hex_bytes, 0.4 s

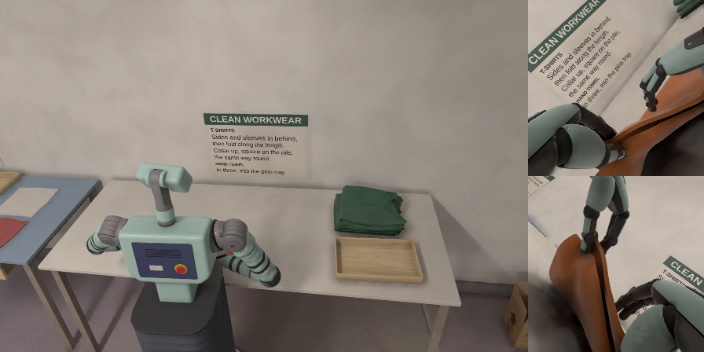R -368 1411 1552, -23 74 62, -26 -67 70, 62, tips 13 2 105, 18 76 105, 3 77 105. L -466 1370 1547, 16 93 34, -41 37 -83, 0, tips 13 -47 102, 15 -61 105, 3 -59 105. Base. Camera 1449, -3 55 83, 100 6 0

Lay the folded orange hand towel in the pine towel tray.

7747A67CC7F77B884C6727FF8558008017BE8007FF7A780080180780281C7F17D9FFF800800800800800800800800800800800800
